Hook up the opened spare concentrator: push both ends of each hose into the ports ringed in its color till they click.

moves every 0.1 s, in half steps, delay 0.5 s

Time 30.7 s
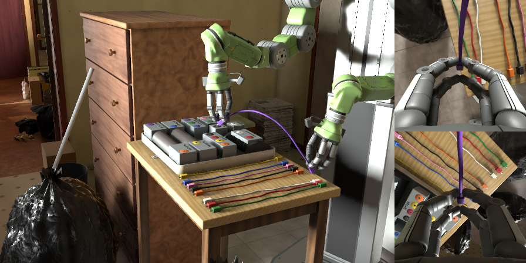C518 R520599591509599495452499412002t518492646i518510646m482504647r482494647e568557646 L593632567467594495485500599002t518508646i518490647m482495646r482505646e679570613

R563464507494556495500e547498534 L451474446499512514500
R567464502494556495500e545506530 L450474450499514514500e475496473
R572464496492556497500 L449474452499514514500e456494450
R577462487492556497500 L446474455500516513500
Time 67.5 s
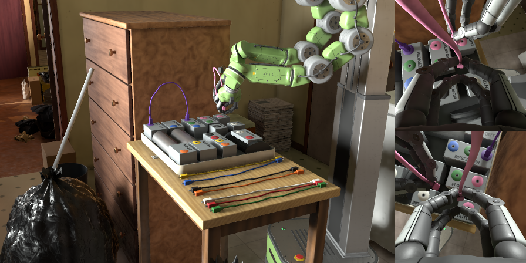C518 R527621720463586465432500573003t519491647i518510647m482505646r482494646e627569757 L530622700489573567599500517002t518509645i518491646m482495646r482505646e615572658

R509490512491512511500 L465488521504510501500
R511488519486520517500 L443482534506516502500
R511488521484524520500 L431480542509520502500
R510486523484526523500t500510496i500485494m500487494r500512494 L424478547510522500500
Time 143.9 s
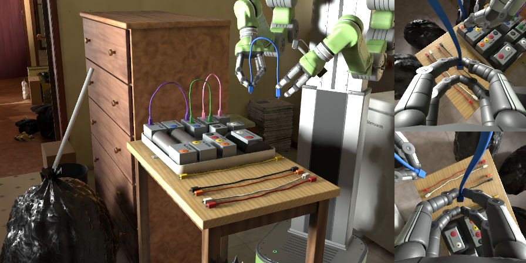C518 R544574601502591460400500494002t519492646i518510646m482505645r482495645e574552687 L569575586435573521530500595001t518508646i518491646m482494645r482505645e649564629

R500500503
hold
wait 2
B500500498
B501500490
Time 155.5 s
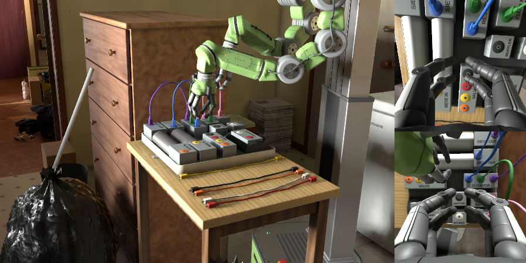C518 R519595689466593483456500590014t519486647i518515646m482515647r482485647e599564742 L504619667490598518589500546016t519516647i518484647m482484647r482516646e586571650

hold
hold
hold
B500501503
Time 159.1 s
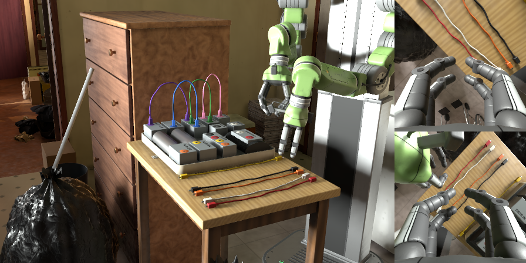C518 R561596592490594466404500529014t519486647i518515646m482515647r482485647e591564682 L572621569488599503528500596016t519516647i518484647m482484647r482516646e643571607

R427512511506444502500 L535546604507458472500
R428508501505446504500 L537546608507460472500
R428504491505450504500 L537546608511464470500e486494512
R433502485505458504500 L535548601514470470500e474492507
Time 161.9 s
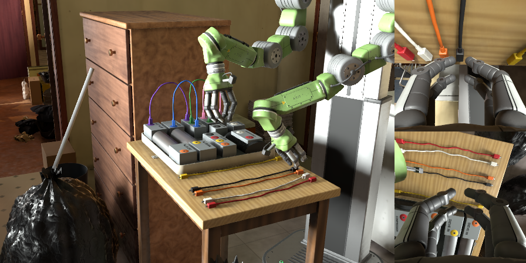C518 R521602597515597481421500439014t519486647i518515646m482515647r482485647e566559662 L591649618554580525457500591016t519516647i518484647m482484647r482516646e626565615

hold
hold
Li500498500
hold
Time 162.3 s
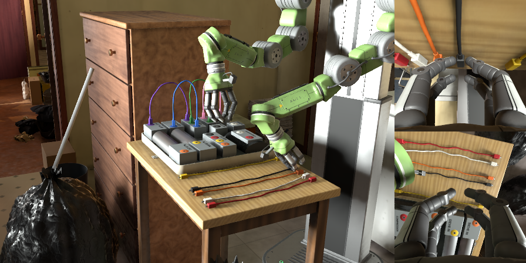C518 R521602597515597481421500439014t519486647i518515646m482515647r482485647e566559662 L590652619554580526457500591014t519516647i518485647m482484647r482516646e623565615

L504500501t500495500i500504500m500505500r500496500
R503500500
L506500502t500495500m500505500r500496500
R503500500 L507500501t500496499i500504499m500504499r500497499
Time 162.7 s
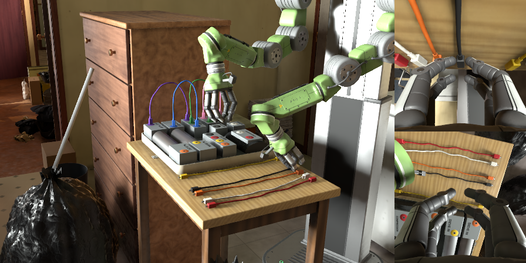C518 R521602597515597481421500439014t519486647i518515646m482515647r482485647e566559662 L590652619554580526457500591015t518516647i518485646m482484647r482516646e623566615

R501500498 L509500502t500490495i500514494m500512494r500488495
R501502498 Lt500484492i500522489m500520489r500481490
R500506497502492501500 L504492501498500503500t500487494i500519491m500514493r500486493
R497512495505482504500 L500476500494500511500t500493497i500512495m500504498r500496498
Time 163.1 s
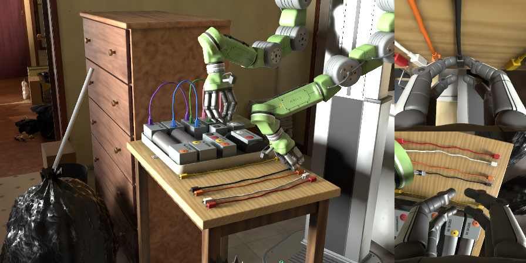C518 R521603597515597481421500439014t519486647i518515646m482515647r482485647e566559662 L590652619554580526457500590011t518513647i518486647m482488647r482513646e623566615

R491522488507468508500 L502458501491500521500t500494497i500510496m500502499r500498499e564500512
R489536481510454510500 L506442502488498529500m500503499e589500517
R487544474510446513500 L510434503484498533500t500491496i500513495m500506498r500494498
R487548472509444517500 L510432503483498535500t500488495i500516493m500510496r500490496
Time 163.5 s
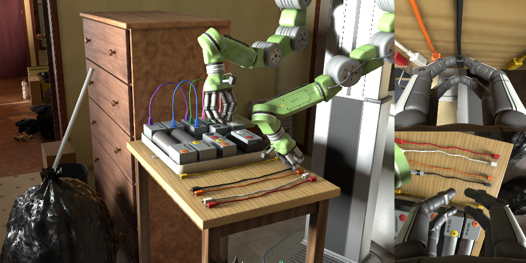C518 R521603597515597481421500439014t519486647i518515646m482515647r482485647e565559662 L591652620554580526457500590008t518511646i518487646m482495643r482506644e624566615

R485550473506442518500 L510434503484500533500t500486494i500519491m500512494r500488494
R487550474505442519500 L509438505485500532500t500485493i500521490m500514493r500486493
R487548474504444518500 L508444503485498532500t500484492i500523488m500516491r500484491
R487550474502444520500 L508448503486498530500i500524488
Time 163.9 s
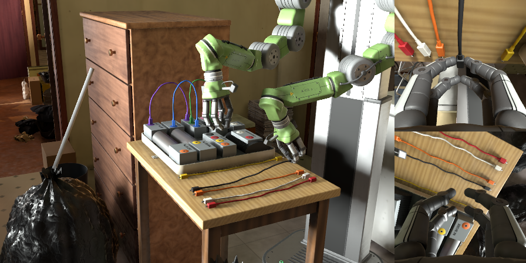C518 R519609594514599490439501420014t519486647i518515646m482515647r482485647e563559657 L591644620540590519457500590009t518512646i518487646m482494644r482507644e636566618

R489550476500442520500 L508450503486498527500
R490550477498442519500 L506454505487500526500t500484492
R491550475497442520500 L505460504489500524500m500516491r500484491
R491554475494444521500 L503466502490500520500
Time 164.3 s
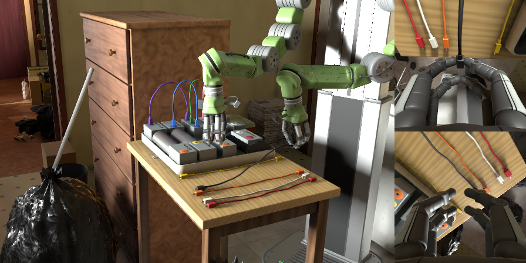C518 R515620588504600499476500403014t519486647i518515646m482515647r482485647e561561650 L591631620517598508456500590008t518512646i518487646m482495644r482506644e655564621

R494558482495452516500 L503474502493500515500
R497560490494468511500 L503484502495500509500t500488495i500517492m500510495r500490495
R501548496495484506500 Lt500493497i500511496m500503499r500496499
R502526501
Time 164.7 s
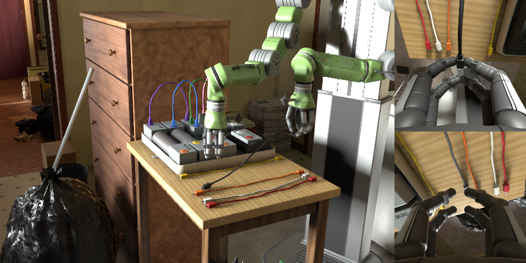C518 R512630583493600499516500401014t519486647i518515646m482515647r482485647e562564647 L592621620497600499456500590008t518511646i518487646m482495643r482506643e669562622

R500504500 Lm500504498
hold
hold
R502498501500500500500
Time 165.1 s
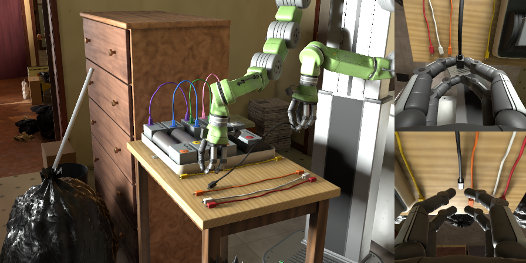C518 R511642579485599493544500410014t519486647i518515646m482515647r482485647e564568647 L592616620488599494456500590008t518512646i518487646m482495643r482506643e676562621

hold
L500498503
hold
hold
L503500502
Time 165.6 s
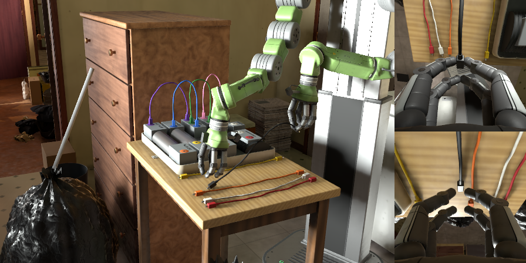C518 R511644579484598492545500410014t519486647i518515646m482515647r482485647e564569647 L592616620488599494456500590009t518512646i518487646m482494644r482507644e676562621

hold
R502500501
R502510501
R504520501499502502500
R508526503
R510526503499502502500
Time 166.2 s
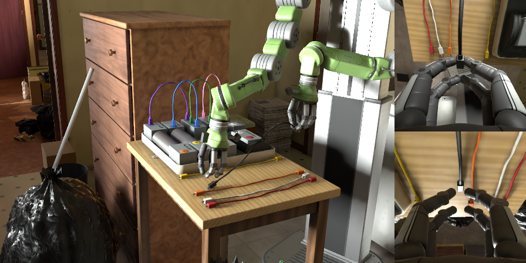C518 R511644579484598492545500411014t519486647i518515646m482515647r482485647e564568647 L592616620488599494456500590009t518512646i518487646m482494644r482507644e676562621

R509522505
R508514503499500502500
R505506504
hold
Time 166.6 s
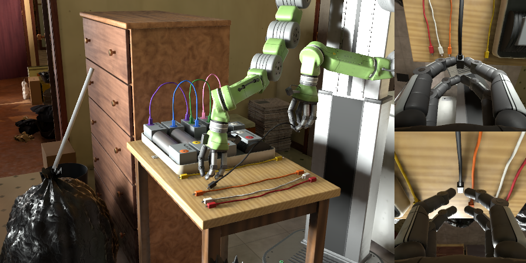C518 R511646579484598492544500410014t519486647i518515646m482515647r482485647e564569647 L592616620488599494456500590009t518512646i518487646m482494644r482507644e677562621

hold
R502498501
hold
hold
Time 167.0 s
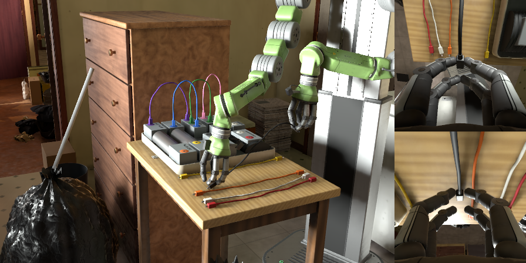C518 R512651579483598491543500410014t519486647i518515646m482515647r482485647e565570647 L592616620488599494456500590009t518512646i518487646m482494644r482507644e677562621

hold
R500498503
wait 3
Rt500506500i500495500m500495500r500505500
hold
Rt500506500m500495500r500505500
Rt500501500i500499500m500495500r500505500
Rm500495500r500505500
Rm500495500r500505500
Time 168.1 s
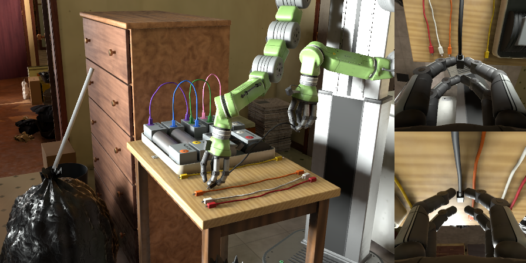C518 R513651580482598491544500410013t519486647i518515646m482515647r482485647e565570648 L592616620488599494456500590009t518512646i518487646m482494644r482507644e677562621

Rt500506498i500493498m500495498r500505498
Rt500511495i500487494m500490494r500510494
Rm500489494r500511494
Rt500510496i500486495
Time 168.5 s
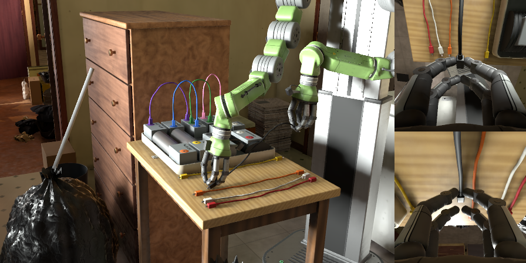C518 R513651580482598491544500410006t519490647i518512647m482509647r482491647e565570648 L592616620488599494456500590009t518512646i518487646m482494644r482507644e677562621

R501486506501500498500i500487495 L502508501501500498500
R497466510502502497500t500510496i500486495m500489495r500511495 L500526500502500494500
R493440515503506492500i500486494 L500546500506502489500e478520503
R491418524506508489500t500511495i500484493m500487494r500513494 L500566500507504485500
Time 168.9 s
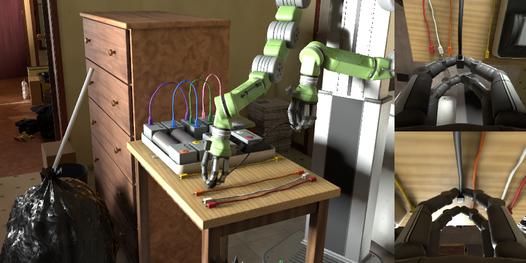C518 R513651580482598491544500410003t519492647i518511647m482506646r482494646e565570648 L592616620488599494456500590009t518512646i518487646m482494644r482507644e677562621

R489402527506508487500t500513494i500482492m500485493r500515493 L497576500509504482500
R488400529506508487500t500515493i500479490m500482491r500517491e480480500 L497580500509506479500t500491496i499513494m500506497r500494497
R488400529507510485500t500517491i500477488m500480489r500520489e477474497 L498582499509506482500t500490496i499515493m500508496r500492496
R489400527507510485500t500518490i500475486m500478487r500522487e472468491 L498586499509504482500t500488495i499518492m500511495r500489495
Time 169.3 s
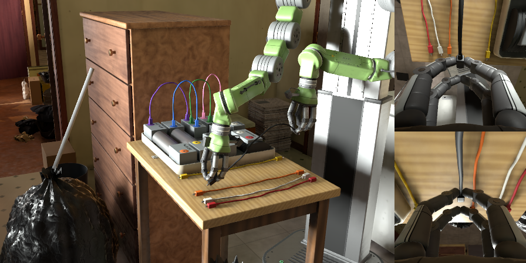C518 R512647581484598492543500410003t519492647i518511647m482506646r482494646e565570648 L592620620491599495456500590009t518512646i518487646m482494644r482507644e676562621

R490414523506508487500t500519490i500473486m500477487r500523487 L500578500507504485500t500486493i499520490m500513493r500487493
R495440516505504491500 L500564500503502490500t500484493i499522489m500515492r500485492
R497466510504502495500 L502542501502502494500t500483491i499525487m500517490r500483490
R501484506 L502518501i499525488r500483491
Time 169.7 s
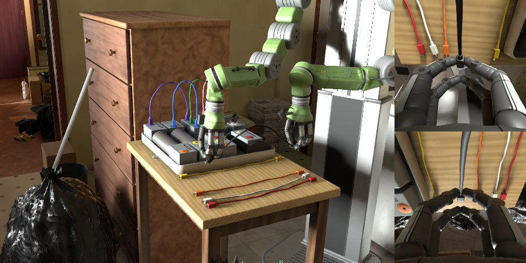C518 R510628586492600496537500407002t519493647i518511647m482505646r482495646e563567650 L592636620505600502459500591009t518512646i518487646m482494644r482507644e667567622

R503494502 Lt500485493i499521490m500514493r500487493
Lt500491497i499514495m500506498r500494498
Lt500493498i499511496m500504499r500496499
L502500501i499511495
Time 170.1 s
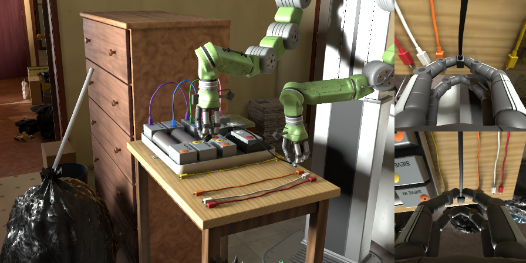C518 R508613590499600500533500406002t519493647i518511646m482505645r482495645e559562649 L592651620515599506461500592008t518512646i518487646m482495643r482506643e658571621

Lt500494498i499509497m500503499r500497499
L500500500t500498499i500503499m500501499r500499499
Lt500500499i500500501m500500499r500500499
L500498500t500501500i500499500m500499500r500501500
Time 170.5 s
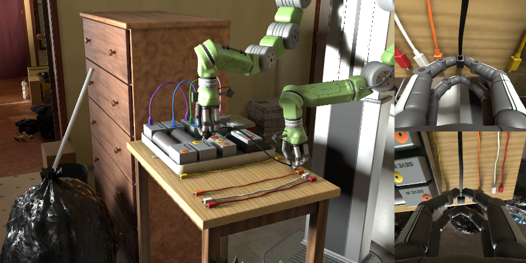C518 R508612591500600500533500406002t519493647i518511646m482505645r482495645e558561649 L592652620515599507461500592009t518512646i518487646m482495644r482506644e657572621

L498498499t500502500i500498500m500498500r500502500
Lt500502500i500498499m500498500r500502500
L498498499t500503499i500497499m500497500r500503500
L492494497i500498500m500495501r500504501
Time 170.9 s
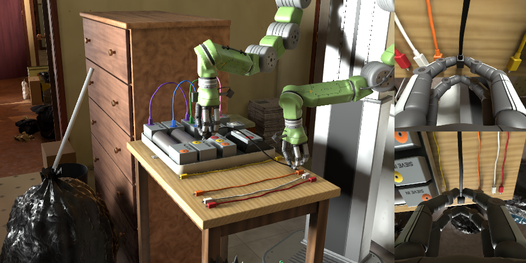C518 R508612591500600500533500406002t519493647i518511646m482505645r482495645e558561649 L592652620515599507461500592010t518513647i518487646m482494644r482507644e657572621

L487492494t500501500m500494502r500505502
L490494497m500494502r500505502
Lm500495501r500504501
Lm500497501r500503501
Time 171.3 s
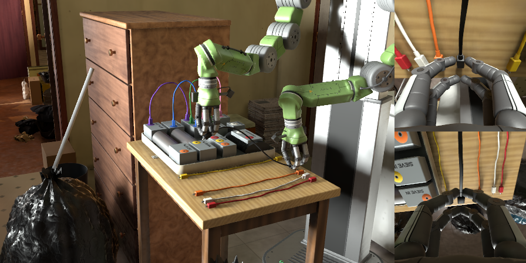C518 R508612591500600500533500406002t519493647i518511646m482505645r482495645e558561649 L591652620515599507461500592015t518515647i518485646m482492644r482509644e656572621

hold
Lt500497500i500502500m500502500r500498500
Lt500495500i500504500m500504500r500496500
L499498502t500495500i500504500m500505500r500495500
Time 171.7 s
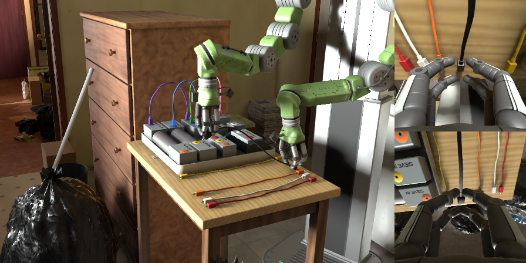C518 R508612591500600500533500406002t519493647i518511646m482505645r482495645e558561649 L589651619515599507461500592018t518517647i518483646m482486646r482514646e655571621

Lt500495500i500504500m500504500r500496500
L500500503t500495500i500504500m500504500r500496500
Lt500495500i500504500m500505500r500495500
Lt500495500i500505500
Lt500500499i500499500m500505500r500495500
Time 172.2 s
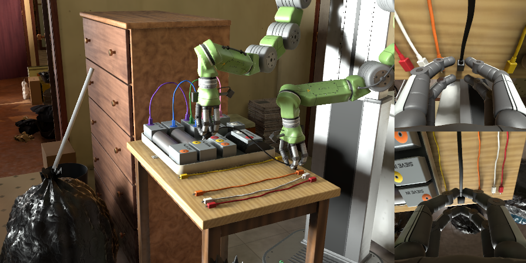C518 R508612591500600500533500406002t519493647i518511646m482505645r482495645e558561649 L589651619515599507461500592014t518514647i518484646m482485646r482515646e655571621

Lt500501499i500500499m500505500r500495500
Li500500499m500505500r500495500
Lm500506500r500494500
Lt500499500i500502500m500503499r500497499
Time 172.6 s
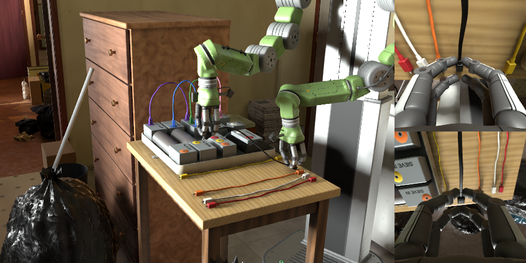C518 R508612591500600500533500406002t519493647i518511646m482505645r482495645e558561649 L589651619515599507461500592005t518509647i518488647m482490646r482510646e654571621

L502496501499500502500t500492497i500512496m500513493r500487493
L503482500496500512500t500485493i500521490m500523486r500477486
R500498503498502499500 L500464500489500524500t500481490i500526486m500528482r500472482
R494496511501510496500 L496446505484504536500m500527483r500473483
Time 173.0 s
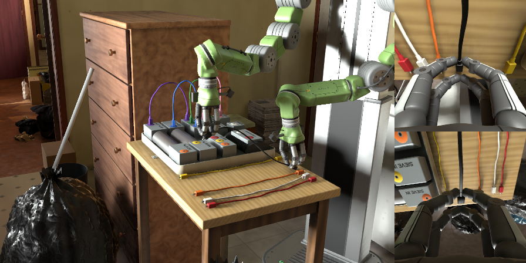C518 R508612591500600500533500406002t519493647i518511646m482505645r482495645e558561649 L589651619515599507461500592006t518510647i518487647m482493648r482507648e654571621

R485492522502520491500 L489434511485508542500m500527484r500473484
R474490536503536487500 L478438518487516536500t500483491
R466492550502546484500 L466448524491520528500
R461492559502552481500 L458456528493522522500
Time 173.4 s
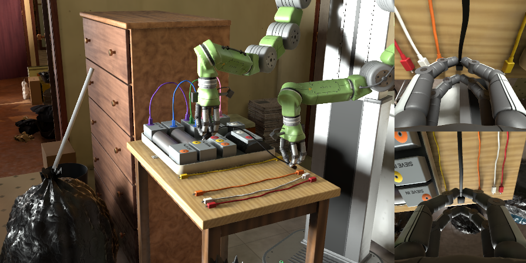C518 R508612591500600500533500405002t519493647i518511646m482505645r482495645e558561649 L589649619510599505461500592002t518508646i518490646m482495647r482505647e656571621

R463494563500554480500 L455456528495522519500
R469494562498554480500 L452454528497524520500
R476494563495554481500 L452454526497524520500
R482492562494554482500 L451454523497524520500
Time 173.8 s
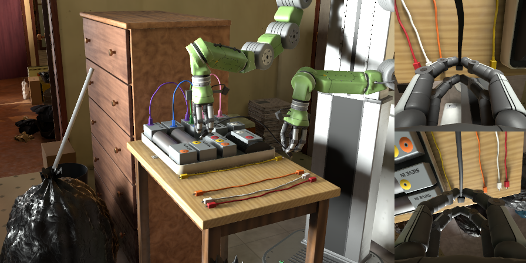C518 R505611596507600501515500401002t519493647i518511646m482505645r482495645e555558650 L585637621484599495468500595002t518507646i518490646m482495647r482505647e671570622

R485492564494554482500 L449452523498522519500
R488492564491552483500 L444454522500522520500
R489494565488552483500e502508552 L441456523501524518500
R493492563487554484500e512516556 L438456520501524518500
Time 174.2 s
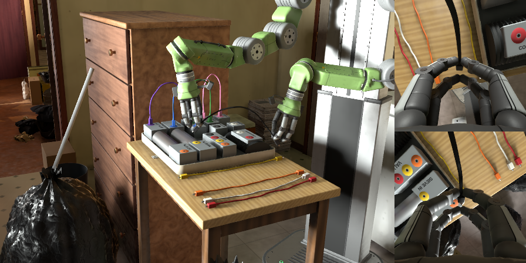C518 R497610608520598495477500403002t519493647i518511647m482505645r482495645e548554655 L574628626469595495484500599002t518507646i518490646m482495647r482505647e671569621

R496490563487554484500 L438456520502522520500
R500488564486552486500 L437458519502522520500
R503488564484552488500 L435460518504524518500
R506486561483552492500 L431462517504524518500
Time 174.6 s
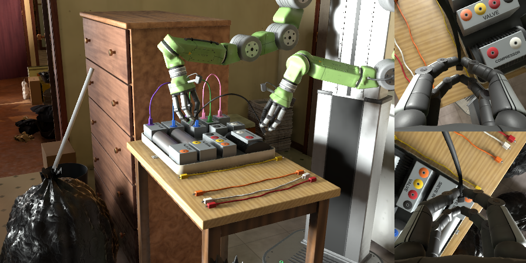C518 R494608620528594480442499418002t519493647i518511647m482505645r482495645e546553665 L563619631456590500500500600002t518507646i518490646m482495647r482505647e667570621

R509484560482554494500 L430464518505522517500
R511480560482554494500 L428468517505522517500
R511478557481552495500 L429468516505522517500
R510480546484542498500 L439476513504518514500
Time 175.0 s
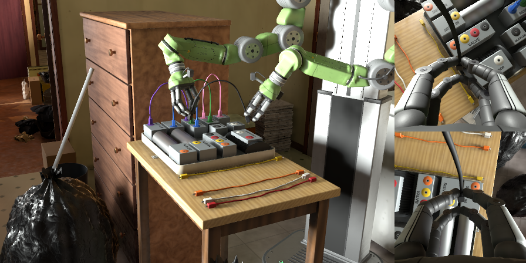C518 R492607633526588460416500446002t519493646i518511647m482505645r482495645e550556677 L549610635446584509517500599002t518507646i518490646m482495647r482505647e660570622

R510484533488530499500 L457482509504512508500
R506492518494516498500 L479492504502508504500
hold
R503498500500500500500 L503500500
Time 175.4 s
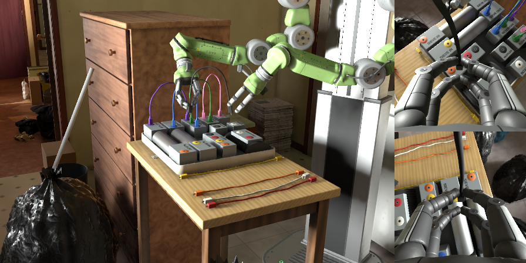C518 R493603645510581442402500482002t519493646i518511647m482505645r482495645e562560687 L533603639439577521533500594002t518507646i518490646m482495647r482505647e648569623

hold
hold
hold
R506500499
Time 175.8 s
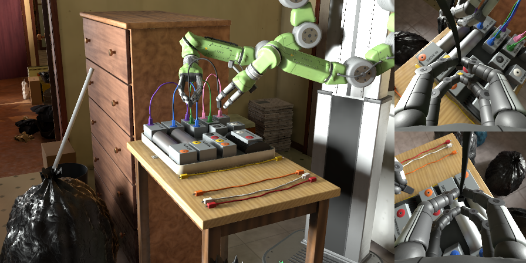C518 R494600651500576435400500501002t519493646i518511647m482505645r482495645e571562690 L525600641438573528541500591002t518507646i518490646m482495647r482505647e640568622

L506498499
hold
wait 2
B500501499
B499508489
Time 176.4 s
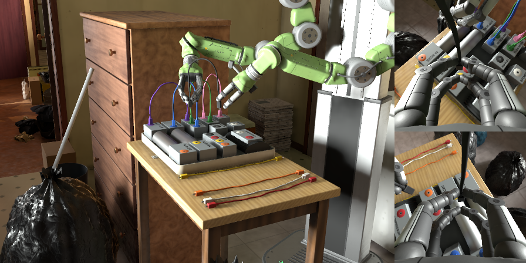C518 R494600651500576435400500501002t519493646i518511647m482505645r482495645e571562690 L525600641438573528541500591002t518507646i518490646m482495647r482505647e640568622

B498521471
B497534453
B497540445
B497538448
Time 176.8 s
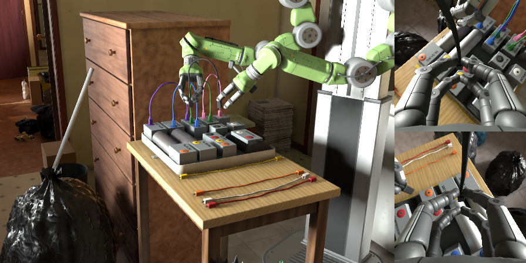C518 R494601651500576435400500501002t519493646i518511647m482505645r482495645e571562690 L525600641438573528541500591002t518507646i518490646m482495647r482505647e640568622

B497529460
B498515480
hold
hold
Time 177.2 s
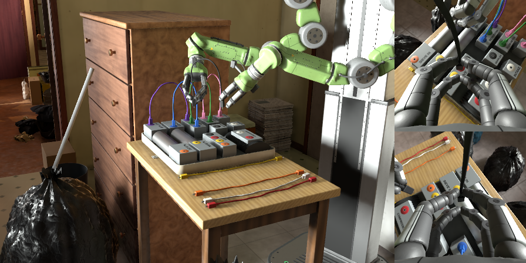C518 R499601659494576435400501510002t519493646i518511647m482505645r482495645e579562691 L529601647441573533549500587002t518507646i518490646m482495647r482505647e643568618

hold
hold
hold
hold
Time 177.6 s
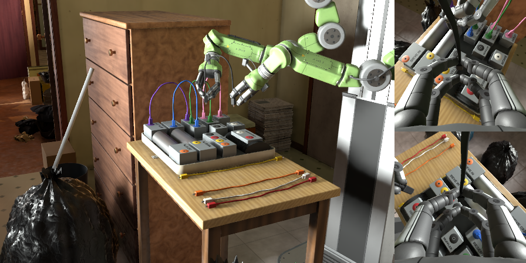C518 R510599664487576437402499519002t519493646i518511647m482505645r482495645e591562690 L538599649443572539557500582002t518507646i518490646m482495647r482505647e646568611

hold
hold
hold
hold
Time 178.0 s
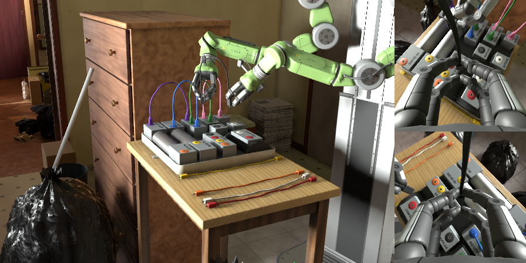C518 R506601667488576436402501519002t519493646i518511647m482505645r482495645e590562691 L535601651444573538557500582002t518507646i518490646m482495647r482505647e646568611

hold
hold
R508494499500502500500 L504496498
R513492510496512502500 L485492506502504504500
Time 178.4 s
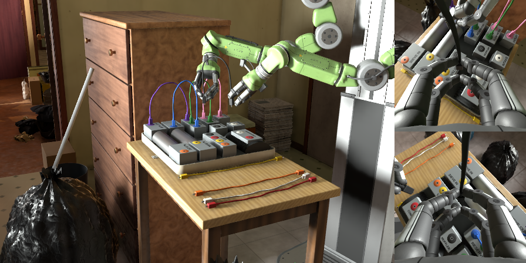C518 R508600665488576437402500519002t519493646i518511647m482505645r482495645e590562690 L537600650444573539557500582002t518507646i518490646m482495647r482505647e646568611

R517488526492524504500 L462488516503510505500
R527484544486536504500 L435484528505516507500
R532484556485544506500 L421484532507520508500
R539502564485544506500 L424502532508518509500
